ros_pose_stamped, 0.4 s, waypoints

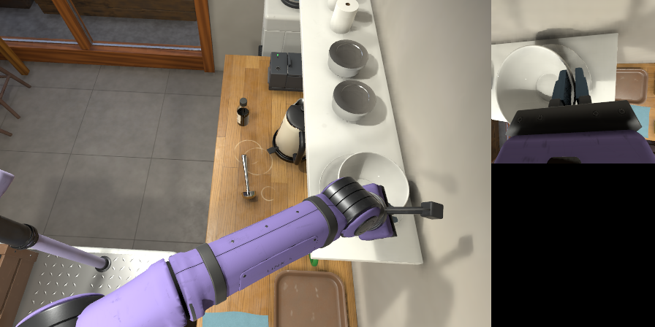R 842 309 525, 66 18 -73, 15 -98 -10, 11. Camera 556 121 1116, 0 44 -90, 100 5 2
pose: {position: {x: 0.8421, y: 0.3089, z: 0.5249}, orientation: {x: -0.930, y: -0.054, z: -0.357, w: 0.074}}
gripper: {position: 0.0114}

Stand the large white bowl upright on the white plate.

pose: {position: {x: 0.8419, y: 0.3086, z: 0.5151}, orientation: {x: -0.929, y: -0.053, z: -0.357, w: 0.078}}
gripper: {position: 0.0003}
